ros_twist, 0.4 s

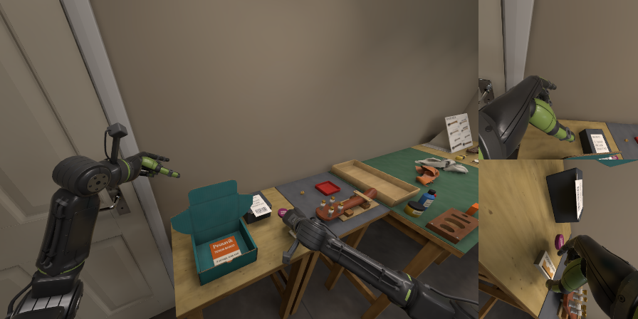R 584 -155 897, 43 -48 -77, 75 66 1, 39, tips 15 10 124, 16 83 125, 6 44 75, -10 40 66, -21 39 60. L 518 301 1181, 59 -60 -54, -71 -70 0, 71, tips 15 12 123, 16 -105 124, 6 -44 74, -10 -40 66, -22 -39 60. Base. Camera 113 15 1448, 87 13 -48, 15 -99 0

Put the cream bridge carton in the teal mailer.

right_twist: {linear: {x: 0.005, y: -0.010, z: -0.051}, angular: {x: 0.00, y: 0.00, z: 0.00}}
right_gripper: {position: 0.014}
right_thumb: {thumb_x: 0.000, thumb_y: 0.028, thumb_z: 0.000}
right_index: {index_x: -0.001, index_y: -0.025, index_z: 0.000}
right_middle: {middle_x: 0.000, middle_y: 0.000, middle_z: 0.000}
right_ring: {ring_x: 0.000, ring_y: 0.000, ring_z: 0.000}
right_little: {little_x: 0.000, little_y: 0.000, little_z: 0.000}
left_twist: {linear: {x: 0.000, y: 0.000, z: 0.000}, angular: {x: 0.00, y: 0.00, z: 0.00}}
left_gripper: {position: 0.072}
left_thumb: {thumb_x: 0.000, thumb_y: 0.000, thumb_z: 0.000}
left_index: {index_x: 0.000, index_y: 0.000, index_z: 0.000}
left_middle: {middle_x: 0.000, middle_y: 0.000, middle_z: 0.000}
left_ring: {ring_x: 0.000, ring_y: 0.000, ring_z: 0.000}
left_little: {little_x: 0.000, little_y: 0.000, little_z: 0.000}
cmd_vel: {linear: {x: 0.000, y: 0.000}, angular: {z: 0.000}}
